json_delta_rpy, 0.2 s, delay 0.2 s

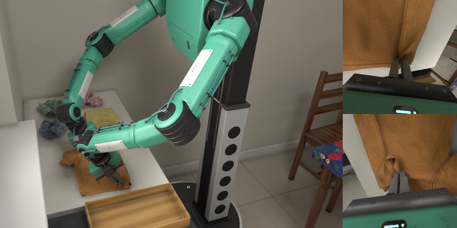R 496 -8 809, -42 2 -91, 91 1 -42, 3. L 450 208 802, -44 2 -90, -90 -1 44, 8. Base. Camera 679 1141 1633, -36 -80 -49, -92 38 7

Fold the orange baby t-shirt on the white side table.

{"right": {"position": {"x": 2.3, "y": -0.2, "z": 0.1}, "rotation": {"roll": 0.1, "pitch": -0.3, "yaw": 0.0}, "grip": 0.13}, "left": {"position": {"x": 3.2, "y": -0.3, "z": -0.1}, "grip": 0.16}}
